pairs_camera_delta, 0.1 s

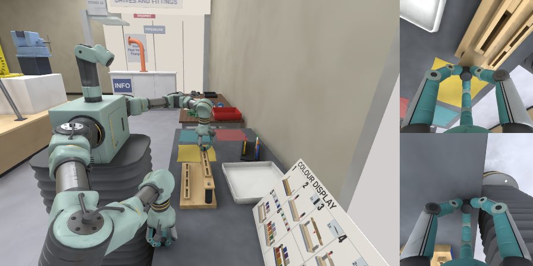R -127 374 677, -1 93 36, -89 -17 42, 19, tips 0 -16 146, 15 9 146, -16 9 146. L 21 85 1112, -2 93 37, -45 32 -83, 17, tips 0 16 145, 15 -8 145, -15 -8 146. Base. Camera 617, 1 -93 -37

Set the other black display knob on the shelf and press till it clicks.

R: position x=+0 y=+0 z=+0 grip=-15 thumb thumb_x=+0 thumb_y=+4 thumb_z=-2 index index_x=-5 index_y=-4 index_z=-3 middle middle_x=+5 middle_y=-3 middle_z=-3 | L: position x=+0 y=+0 z=+0 grip=-15 thumb thumb_x=+0 thumb_y=-15 thumb_z=-8 index index_x=-20 index_y=+11 index_z=-13 middle middle_x=+22 middle_y=+13 middle_z=-14 | base forward=+0 left=+0 turn_left=+0.0
